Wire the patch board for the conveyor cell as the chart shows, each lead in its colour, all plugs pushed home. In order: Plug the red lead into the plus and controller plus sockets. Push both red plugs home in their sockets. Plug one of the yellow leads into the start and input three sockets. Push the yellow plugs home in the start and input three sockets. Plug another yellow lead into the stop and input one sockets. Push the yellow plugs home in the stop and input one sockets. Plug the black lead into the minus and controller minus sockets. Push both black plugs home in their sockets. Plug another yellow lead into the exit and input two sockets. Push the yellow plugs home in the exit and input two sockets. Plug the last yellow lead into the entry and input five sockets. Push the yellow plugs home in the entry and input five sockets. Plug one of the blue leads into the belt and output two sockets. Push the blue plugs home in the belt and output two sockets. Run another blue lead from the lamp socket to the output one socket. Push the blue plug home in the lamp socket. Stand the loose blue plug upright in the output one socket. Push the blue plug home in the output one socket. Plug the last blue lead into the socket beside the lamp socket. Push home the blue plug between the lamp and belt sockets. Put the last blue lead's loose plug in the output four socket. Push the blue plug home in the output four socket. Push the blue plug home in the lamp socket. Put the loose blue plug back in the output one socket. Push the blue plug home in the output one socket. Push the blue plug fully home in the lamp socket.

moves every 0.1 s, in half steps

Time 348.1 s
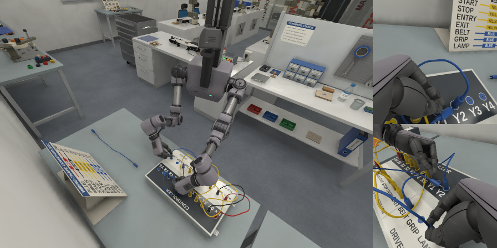C543 R493713403568573506492517402000t514537624i521553626m505543573r489540564l473538558e497713486 L501715363460568561569479569000t512458625i520454624m505455562r488457556l472460551e566676426

R499510503t501508498m500500497r500500497
R501514504t501508498m500500497r500500497l500500498
R501518504t501510497i499489496m500500497l500500498
R502518506t501513496i499489495m500500497r500500497l500500498
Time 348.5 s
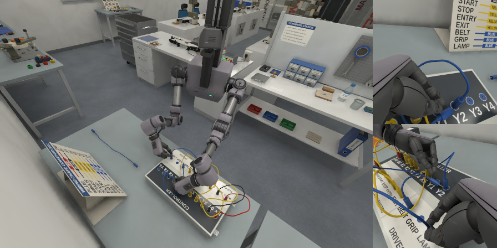C543 R492714404569573506492516402000t515536625i521552626m505543569r489540561l473538555e497714487 L501715362460568561569479569000t512458625i520454624m505455562r488457556l472460551e566676426

R503520508t501514496i499488495m500500497l500501498
R504520507t501516495i499486494m500500497r500501497l500501498
Rt501517494i499485493m500500497l500501498
R505518504r500501498l500501498
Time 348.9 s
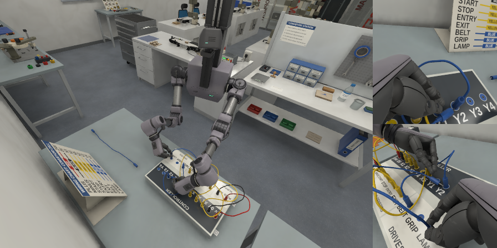C543 R493715404569572506492516402000t515537625i521552626m505544565r488541558l473539553e497714487 L501715362460568561569479569000t512458625i520454624m505455562r488457556l472460551e566676426

R503514501i499485493m500501498r500501499
Rr500501499l500501499
R499512503
R501512504
